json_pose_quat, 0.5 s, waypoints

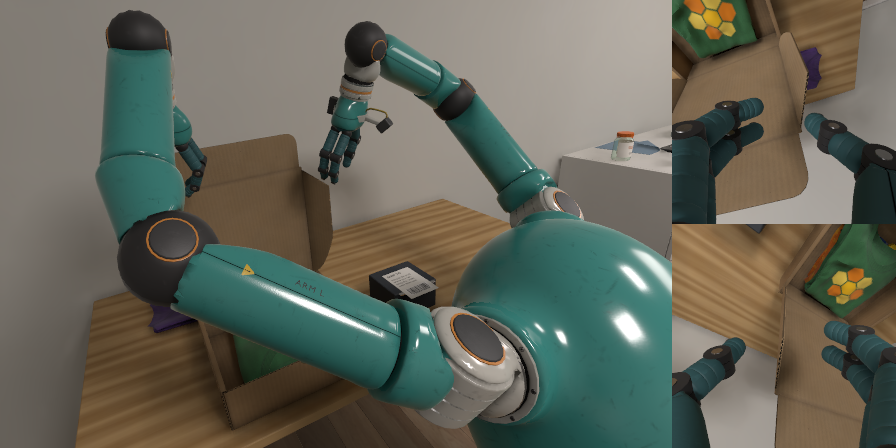R 450 -37 1162, 34 0 -94, -20 98 -7, 65, tips 0 -41 146, 12 41 147, -12 40 147. L 588 246 1194, 40 -18 -90, 69 70 17, 34, tips 0 26 145, 12 -25 147, -12 -25 146. Base. Camera -27 561 1362, 59 -71 -39, -79 -61 -9
{"right": {"position": [0.450, -0.037, 1.162], "rotation": [0.172, -0.106, 0.979, -0.016], "gripper": 0.065, "thumb": [0.000, -0.041, 0.146], "index": [0.012, 0.041, 0.147], "middle": [-0.012, 0.040, 0.147]}, "left": {"position": [0.588, 0.246, 1.194], "rotation": [0.223, 0.386, 0.895, -0.002], "gripper": 0.034, "thumb": [0.000, 0.026, 0.145], "index": [0.012, -0.025, 0.147], "middle": [-0.012, -0.025, 0.146]}, "base": [0.000, 0.000, 0.000]}

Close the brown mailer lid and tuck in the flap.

{"right": {"position": [0.454, -0.072, 1.151], "rotation": [0.169, -0.381, 0.909, 0.019], "thumb": [0.000, -0.042, 0.146], "index": [0.012, 0.040, 0.146], "middle": [-0.012, 0.041, 0.147]}, "left": {"position": [0.594, 0.233, 1.222], "rotation": [0.235, 0.537, 0.809, 0.044], "thumb": [0.000, 0.026, 0.146], "middle": [-0.012, -0.025, 0.147]}}
